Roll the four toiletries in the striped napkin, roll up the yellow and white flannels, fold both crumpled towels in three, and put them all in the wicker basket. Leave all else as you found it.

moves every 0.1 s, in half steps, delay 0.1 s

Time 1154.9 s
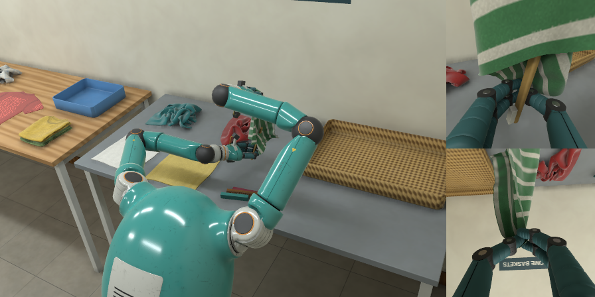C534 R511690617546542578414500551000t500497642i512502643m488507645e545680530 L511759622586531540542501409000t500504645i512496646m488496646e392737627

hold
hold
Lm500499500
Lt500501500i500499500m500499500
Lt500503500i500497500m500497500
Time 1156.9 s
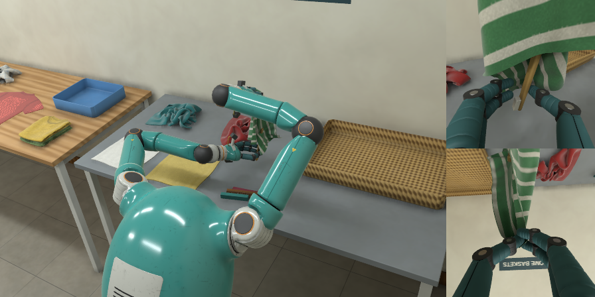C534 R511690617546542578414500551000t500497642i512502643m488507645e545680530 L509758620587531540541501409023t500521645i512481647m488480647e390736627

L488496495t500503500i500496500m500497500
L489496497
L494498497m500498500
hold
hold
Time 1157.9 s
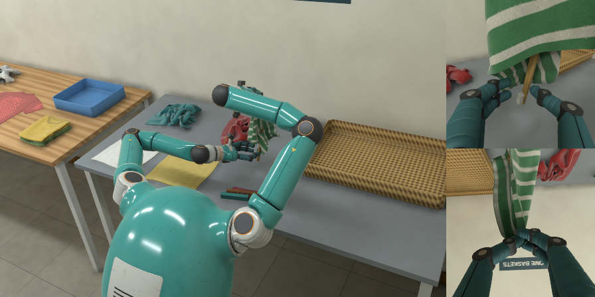C534 R511690617546542578414500551000t500497642i512502643m488507645e545680530 L507757619586531540542501409030t500524645i512477647m488477647e388735627

hold
hold
hold
hold
hold
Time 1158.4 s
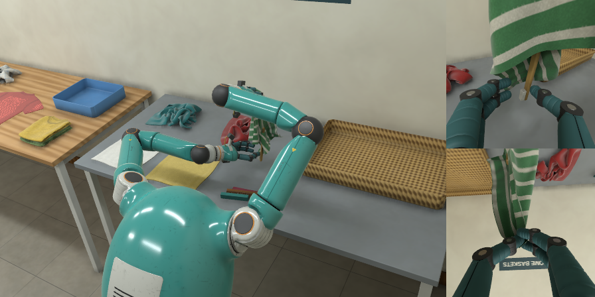C534 R511690617546542578414500551000t500497642i512502643m488507645e545680530 L507757619586531540542501409030t500524645i512477647m488477647e388735627

hold
hold
hold
hold
hold
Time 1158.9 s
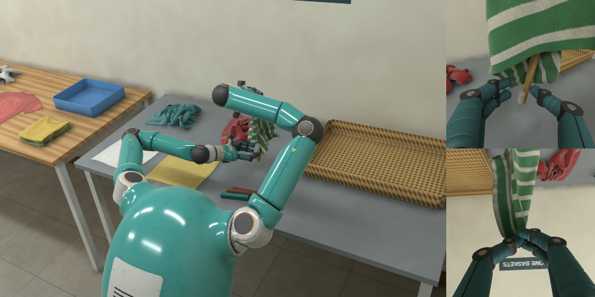C534 R511690617546542578414500551000t500497642i512502643m488507645e545680530 L507757619586531540542501409030t500524645i512477647m488477647e388735627

hold
hold
hold
hold
hold
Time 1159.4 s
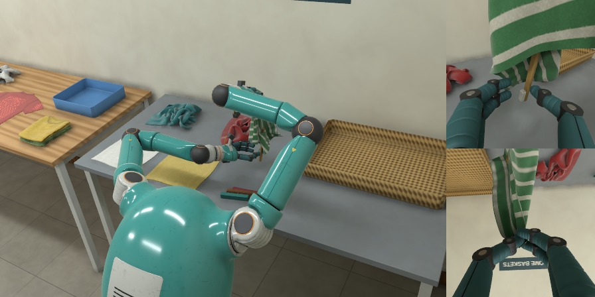C534 R511690617546542578414500551000t500497642i512502643m488507645e545680530 L507757619586531540542501409030t500524645i512477647m488477647e388735627

hold
hold
hold
hold
hold
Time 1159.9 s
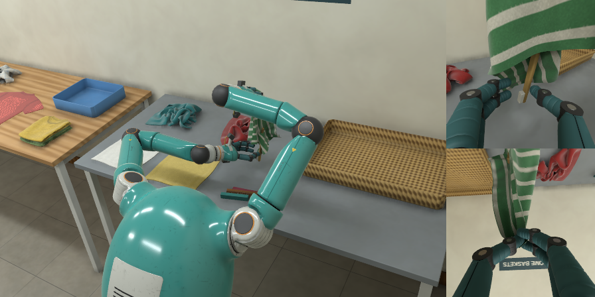C534 R511690617546542578414500551000t500497642i512502643m488507645e545680530 L507757619586531540542501409030t500524645i512477647m488477647e388735627

hold
hold
hold
L503502501
L506502499
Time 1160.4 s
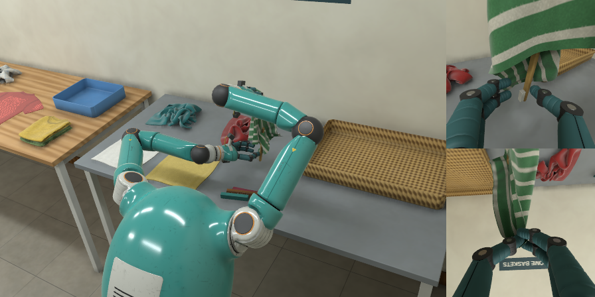C534 R511690617546542578414500551000t500497642i512502643m488507645e545680530 L507757619586531540542501409030t500524645i512477647m488477647e388735627

L512504496
L513504495
L513506495
L514506497e517500502
L512506496
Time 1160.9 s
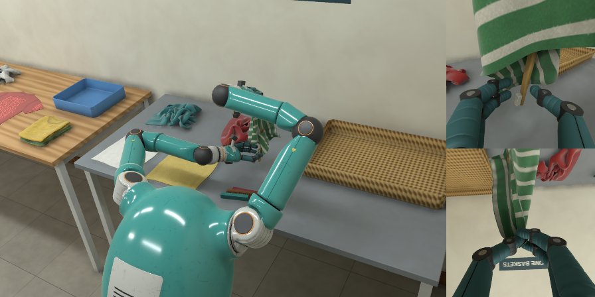C534 R511690617546542578414500551000t500497642i512502643m488507645e545680530 L510758618587531540542501409030t500524645i512477647m488477647e392737628

L508502498
hold
hold
hold
hold
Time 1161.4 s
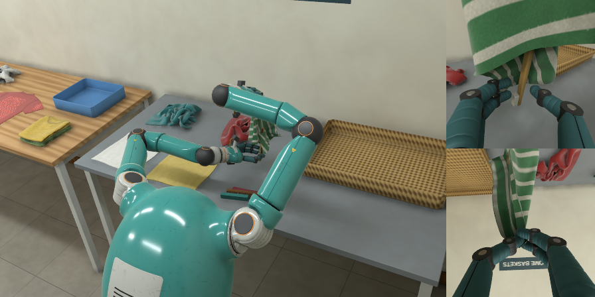C534 R511690617546542578414500551000t500497642i512502643m488507645e545680530 L511759618586531540542501409030t500524645i512477647m488477647e393737628

hold
hold
hold
L505502502t500498500i500502500m500502500
L508502502t500495499i500504499m500505499
L505502502t500499500i500501500m500501500
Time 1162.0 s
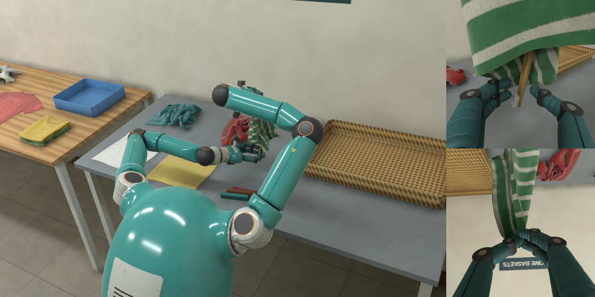C534 R511690617546542578414500551000t500497642i512502643m488507645e545680530 L512759618586531540542501409028t500523645i512478647m488478647e394737628

Lt500495499i500504499m500504499
Lt500498500i500503500m500502500
Lt500497499m500503499
Lt500500501m500501501
Lt500497499i500502499m500502499
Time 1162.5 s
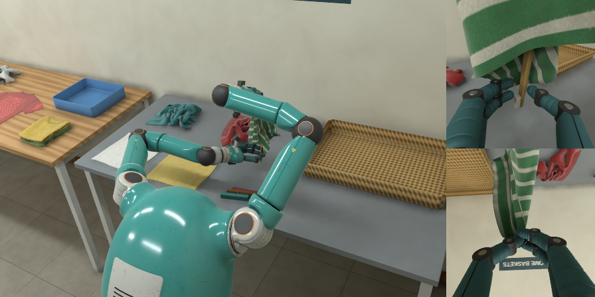C534 R511690617546542578414500551000t500497642i512502643m488507645e545680530 L512759619586531540542501409020t500519645i512482646m488482646e394737628

Lt500492497i500505498m500506498
Lt500488496i500509498m500509497
Li500508498m500508498
Lt500497499i500503499m500504499
Lt500497500i500503500m500503500
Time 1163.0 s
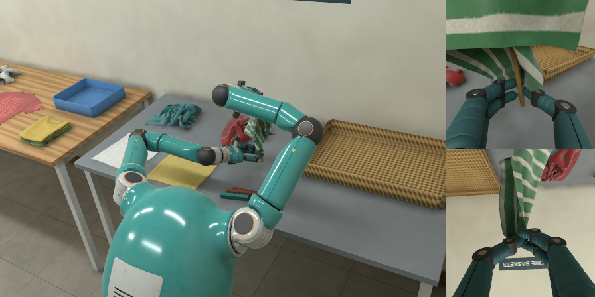C534 R511690617546542578414500551000t500497642i512502643m488507645e545680530 L512759619586531540542501409006t500511642i512487645m488488645e394737628

hold
hold
Lt500496499i500504499m500505499
Li500505499
Lt500495498i500505498
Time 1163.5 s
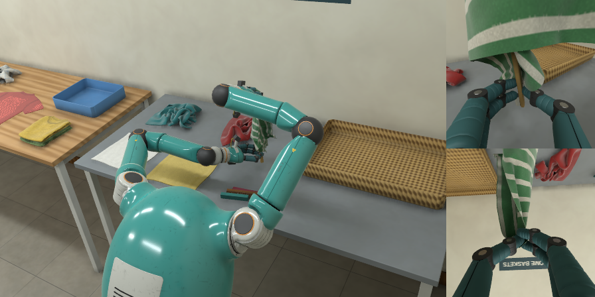C534 R511690617546542578414500551000t500497642i512502643m488507645e545680530 L512759619586531540542501409006t500511643i512487646m488488646e394737628

Lm500505498
Li500505498
hold
hold
hold
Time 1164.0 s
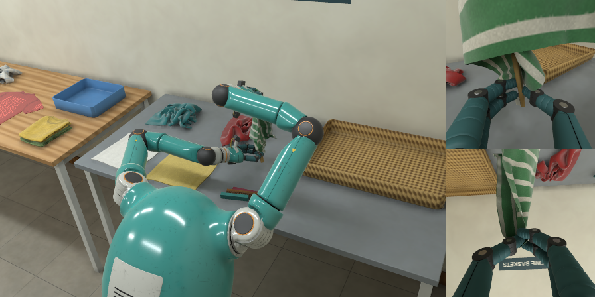C534 R511690617546542578414500551000t500497642i512502643m488507645e545680530 L512759619586531540542501409005t500511643i512488646m488488646e394737628

hold
hold
hold
hold
hold
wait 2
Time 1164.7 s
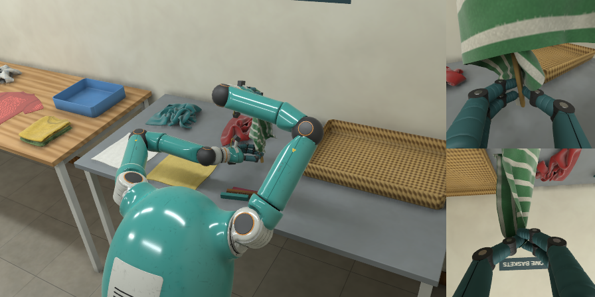C534 R511690617546542578414500551000t500497642i512502643m488507645e545680530 L512759619586531540542501409005t500511643i512488646m488488646e394737628

hold
R500498500 L500502500e504512498
R500496500 L500504500e499522498
R500494500 L501508497e501530497
R500494500 L501508497e501534497
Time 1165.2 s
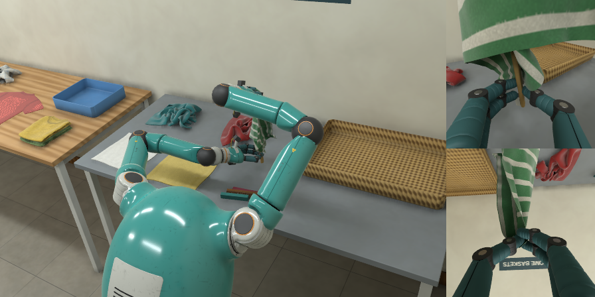C534 R511690617546542578414500551000t500497642i512502643m488507645e545680529 L512759618586531540542501409005t500511643i512488646m488488646e394741627

R500494500 L501510497e504538495
R500492500 L500508500e502540495
R500490500 L500508500e501542493
R500492500 L501510497e502544492
R499492498 L501510497e503546489
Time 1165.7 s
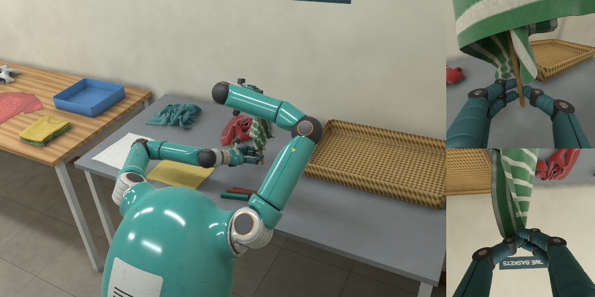C534 R511688617546542578414500551000t500497642i512502643m488507645e545679529 L512762618586531540542501409005t500511643i512488646m488488646e394752626

R500494500 L501510497e503546489
R500492500 L499508498e504548486
R500492500 L499508498e502554483
R499492498 L502508499e507556480
R500492500 L502510499e508558477
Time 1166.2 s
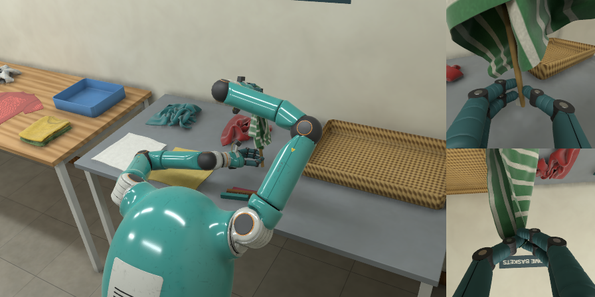C534 R511686617546542578414500551000t500497642i512502643m488507645e544679529 L512764617587531540542501409005t500511643i512488646m488488646e395765622

R500494500 L501510497e512564471
R498492501 L501508497e513568466
R500494500 L501510497e516566462
R501502502 L498498505500500500500
L497498504500500500500
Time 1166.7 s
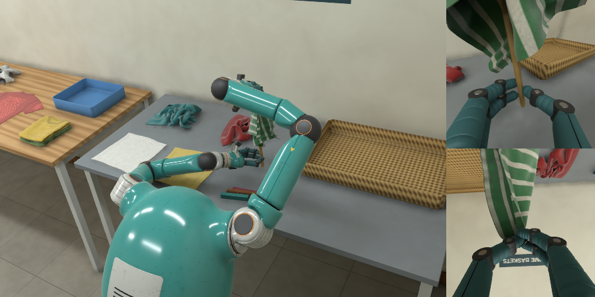C534 R511684617546542578414500551000t500497642i512502643m488507645e544678529 L512764618586530541542502409005t500511643i512488646m488488646e396772619

hold
hold
hold
hold
hold
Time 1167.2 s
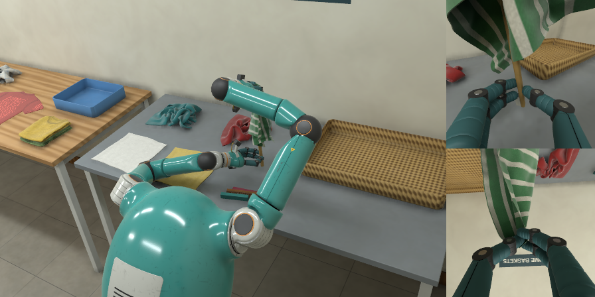C534 R511684617546542578414500551000t500497642i512502643m488507645e544678529 L512764618586530541542502409005t500511643i512488646m488488646e396771619

hold
hold
hold
hold
hold
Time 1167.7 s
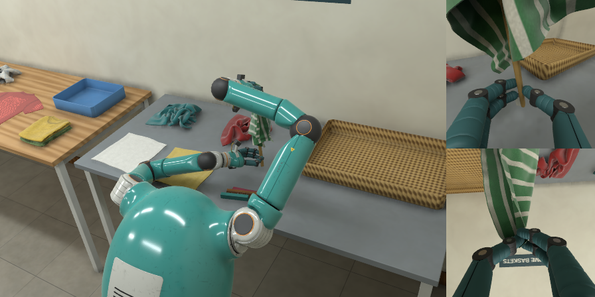C534 R511684617546542578414500551000t500497642i512502643m488507645e544678529 L512764618586530541542502409005t500511643i512488646m488488646e396771619

hold
hold
hold
hold
hold
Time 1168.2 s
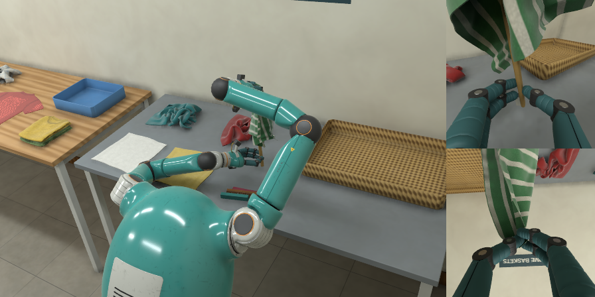C534 R511684617546542578414500551000t500497642i512502643m488507645e544678529 L512764618586530541542502409005t500511643i512488646m488488646e396771619

hold
hold
hold
hold
hold
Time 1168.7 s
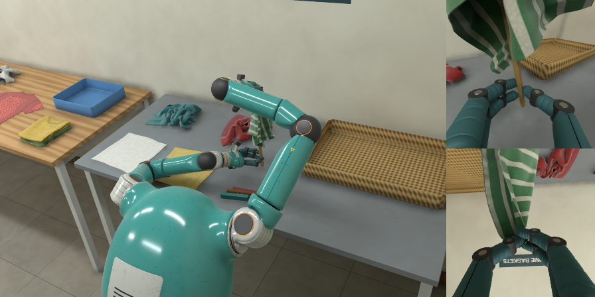C534 R511684617546542578414500551000t500497642i512502643m488507645e544678529 L512764618586530541542502409005t500511643i512488646m488488646e396771619

hold
hold
hold
hold
hold
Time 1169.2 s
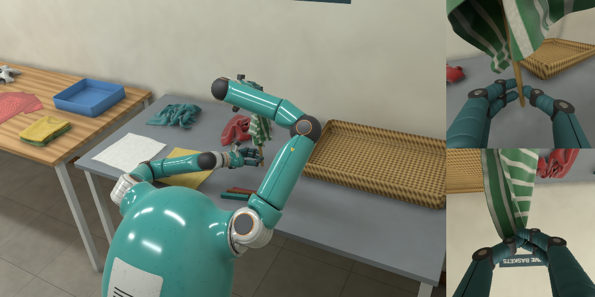C534 R511684617546542578414500551000t500497642i512502643m488507645e544678529 L512764618586530541542502409005t500511643i512488646m488488646e396771619

hold
L496500497497500504500
L493498495496500509500
L487494493493500513500
L485494492491500516500
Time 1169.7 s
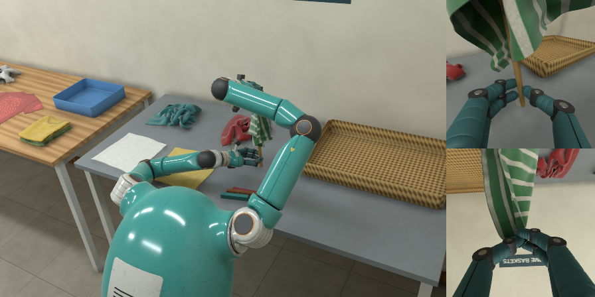C534 R511684617546542578414500551000t500497642i512502643m488507645e544678529 L511763617585536540542501409005t500511643i512488646m488488646e396768621

L484496491488500520500
L484494491488500520500
L482494492490500519500
L482496492490498519500
L484498491491498521500
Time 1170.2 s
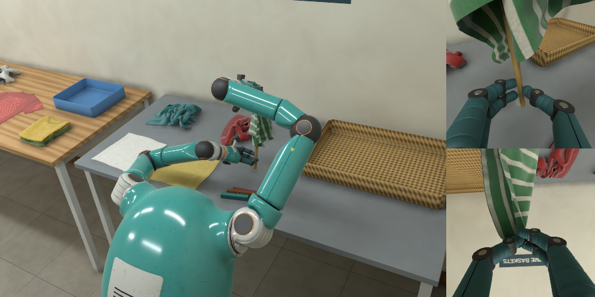C534 R511684617546542578414500551000t500497642i512502643m488507645e544678529 L506763615576554536542500409005t500511643i512488646m488488646e399760624

L484498491491500521500
L482498492490500519500
L482498492490500519500
L483500493489500522500
L485500492489500522500
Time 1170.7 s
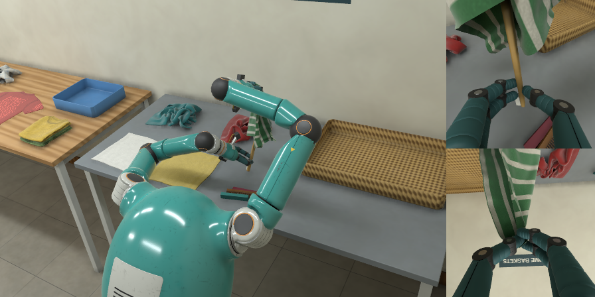C534 R511685617546542578414500551000t500497642i512502643m488507645e544678529 L500763613565570530542500409005t500511643i512488646m488488646e402752626

L482502492491500521500
L479502491491500521500
L479502491490500519500
L481504490490500519500
L486504492492500515500
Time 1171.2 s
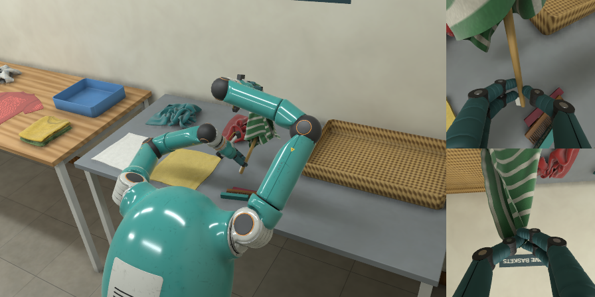C534 R511684617546542578414500551000t500497642i512502643m488507645e544678529 L495764610550583523542500409005t500511643i512488646m488488646e405747627

L490502494495500512500
L495500498497500506500
L497500499
hold
hold
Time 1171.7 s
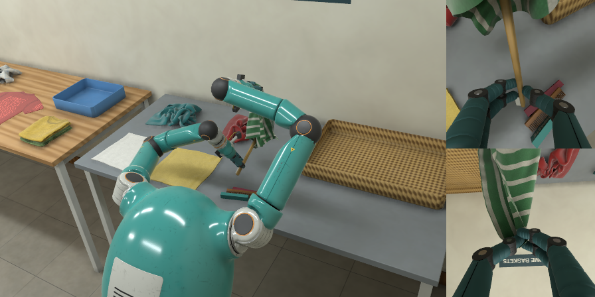C534 R511684617546542578414500551000t500497642i512502643m488507645e544678529 L493764609546587521542500409005t500511643i512488646m488488646e406746627

hold
hold
hold
hold
hold
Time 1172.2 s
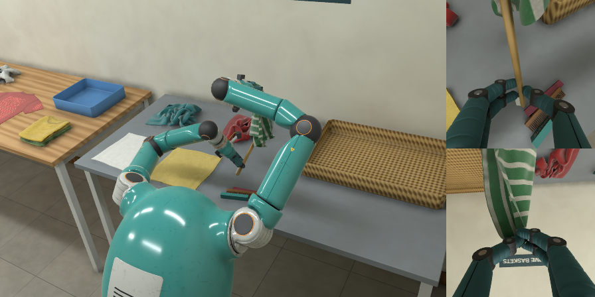C534 R511684617546542578414500551000t500498642i512502643m488507645e544678529 L493764609546587521542500409005t500511643i512488646m488488646e406746627

hold
hold
hold
hold
hold
